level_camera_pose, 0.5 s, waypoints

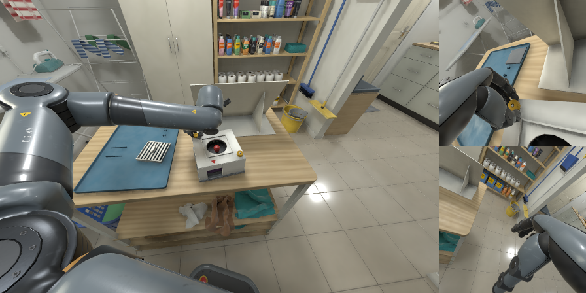R 488 140 134, 0 100 1, 25 -1 97, 96, tips 17 -13 122, 29 106 123, 6 107 125, -18 107 121. L -98 404 472, 0 100 0, 79 0 -62, 15, tips 15 -31 123, 25 -63 124, 6 -63 123, -13 -40 62. Base. Head 15 45. Camera 511, 0 71 70, 100 0 0
R622535283500600501525499597096t500500500i500500500m500500500r500500500 L475601368500600500579500438015t500500500i500500500m500500500r500500500 B500500500 E500500

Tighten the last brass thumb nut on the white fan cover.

R622535284 L476601368500600500537500407001t504477492i499510497m500508497r500499495
